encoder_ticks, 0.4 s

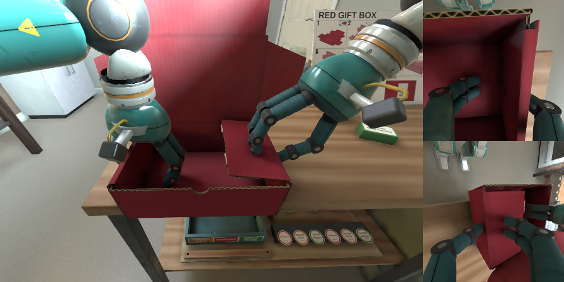R joints 63 68 -68 116 94 -49 -32, 394 -114 85, 4 55 -83, 5 83 55, 36, tips 0 -27 145, 12 26 146, -12 26 147. L joints 61 35 -59 101 -119 97 152, 416 88 20, 2 4 -100, 16 99 4, 48, tips 0 34 145, 12 -30 145, -12 -31 146. Torso joints 485. Base. Head -4 37. Camera 194 -6 256, 80 -6 -60, -7 -100 0
2769,2816,1272,3365,3119,1486,1681,36,0,-27,145,12,26,146,-12,26,147,2741,2444,1372,3192,697,3147,3773,48,0,34,145,12,-30,145,-12,-31,146,485,0,0,2048,2002,2469

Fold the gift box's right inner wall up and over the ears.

2816,2787,1248,3367,3067,1429,1756,36,0,-27,146,12,25,147,-12,26,147,2740,2440,1362,3182,685,3145,3772,53,0,34,145,12,-37,148,-12,-35,147,484,0,0,2048,2002,2469
